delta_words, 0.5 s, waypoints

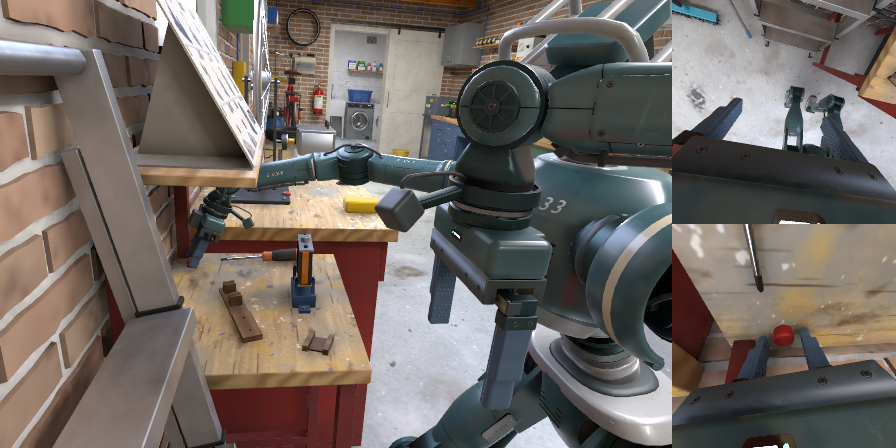R -318 425 945, -39 91 -17, 39 0 -92, 44. L 129 217 327, 0 100 0, -14 0 99, 110. Base. Camera 444, 2 32 95, 100 -6 0

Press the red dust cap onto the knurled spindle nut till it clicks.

R right 0 tipaway 0 close 42 L right 0 B500500500
